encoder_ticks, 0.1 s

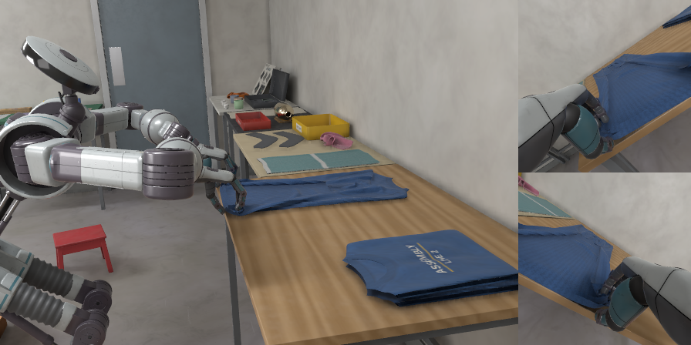R joints 130 47 -104 139 32 -89 101, 640 -94 31, 24 -2 -97, 97 -8 24, 32, tips 22 31 153, 30 84 154, 6 84 155. L joints 116 68 -89 137 -147 69 -104, 660 202 30, 23 -3 -97, -97 8 -24, 32, tips 21 -32 153, 30 -84 155, 6 -84 154. Torso joints 273. Base. Camera 446 -1665 608, 18 94 -28, 98 -20 -5
3523,2584,870,3626,2416,1033,3200,32,22,31,153,30,84,154,6,84,155,3373,2817,1039,3610,376,2832,866,32,21,-32,153,30,-84,155,6,-84,154,273,0,0,2048

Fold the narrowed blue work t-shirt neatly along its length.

3525,2586,874,3629,2423,1032,3199,30,22,33,153,30,84,154,6,84,155,3375,2820,1040,3614,380,2834,865,30,21,-32,153,30,-83,155,6,-83,154,273,0,0,2048
